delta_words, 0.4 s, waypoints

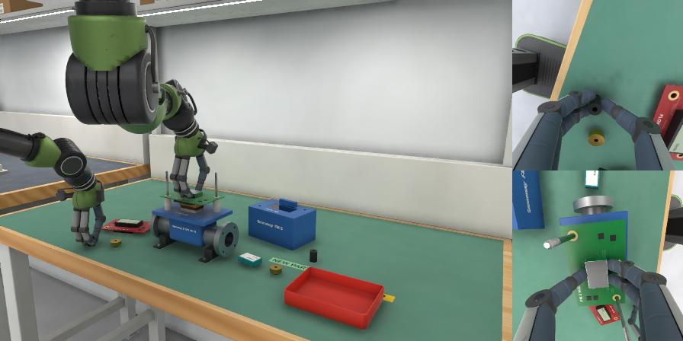R -159 249 944, 0 100 1, -54 1 -84, 28, tips 0 -23 146, 12 21 147, -12 21 147. L -429 386 959, 0 100 -3, 21 3 98, 8, tips 0 13 145, 12 -12 146, -12 -13 146. Base. Camera 404, 0 21 98, 100 0 0

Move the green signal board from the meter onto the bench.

R up 19 away 1 close 17t500515494i500489496m500489496 L down 1 close 1t500501500i500499500m500499500 B500500500
